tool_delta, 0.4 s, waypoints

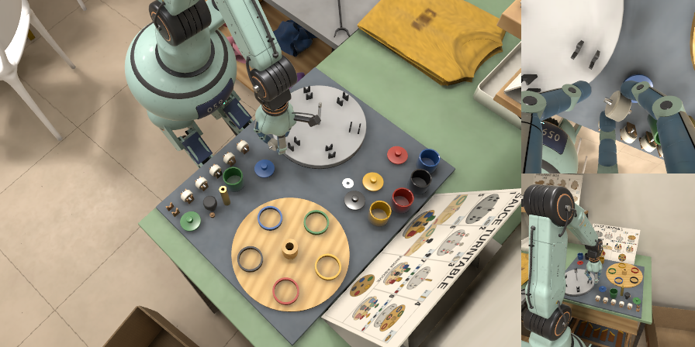R -31 1073 627, -1 100 0, -69 -1 -73, 34, tips 0 -28 147, 20 12 152, -20 11 151. Base. Camera 1171, -6 89 45, 100 7 0

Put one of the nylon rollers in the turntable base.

R518451510501500502485t500500500i496499499m504499499
